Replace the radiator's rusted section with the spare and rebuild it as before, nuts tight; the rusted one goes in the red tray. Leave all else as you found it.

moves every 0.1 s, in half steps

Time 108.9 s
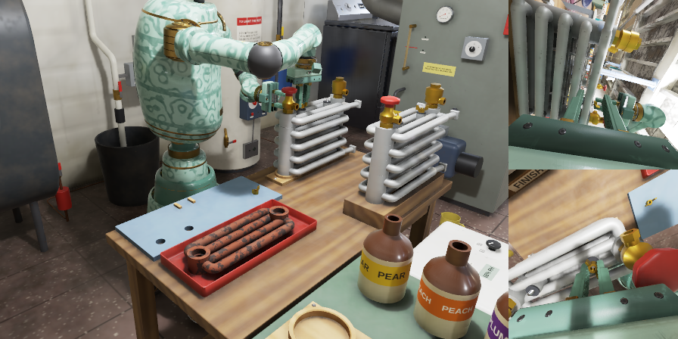C525 R546594588500600500416500446016e512546524 L539602626571501430501400500034e492597736

hold
R502492499500500500532
hold
R499494498
hold
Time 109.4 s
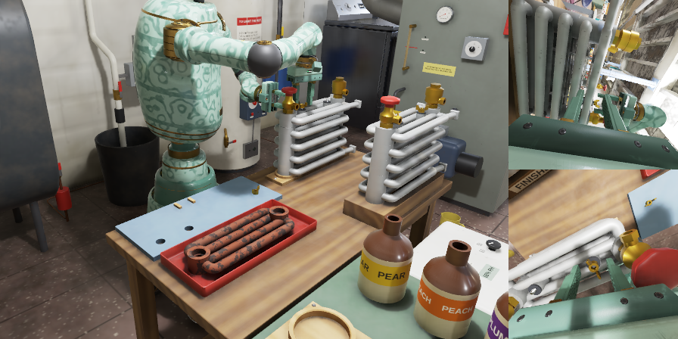C525 R546593588500600500415500447048e512545524 L539602626571501430501400500034e492597736

R500500503
R502494513
R507492525
R506494538
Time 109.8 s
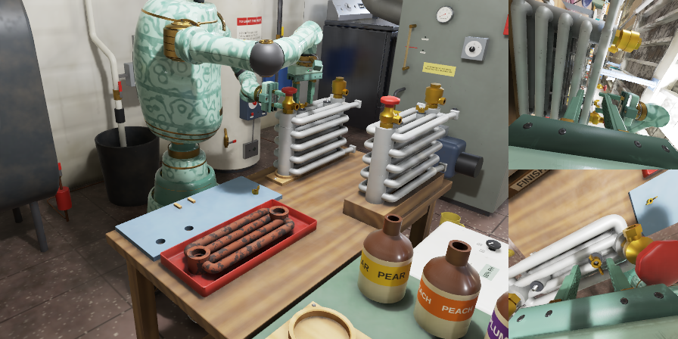C525 R547592591500600500416500446048e514545526 L539602626571501430501400500034e492597736

R508498544
R524500535
R542500519
R549500488
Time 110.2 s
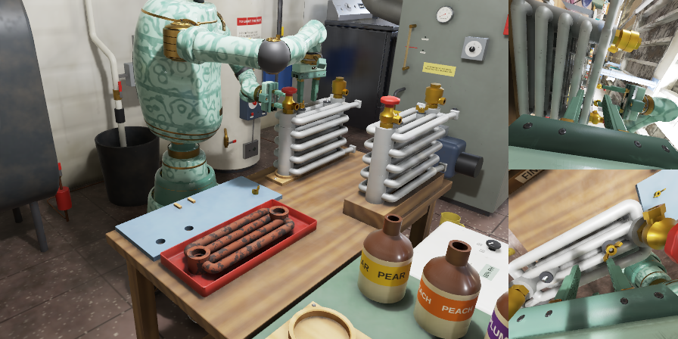C525 R552592598499600500416499446048e519544534 L539602626571501430501400500034e492597736

R543500460
R519498446
R495498444
R467500463
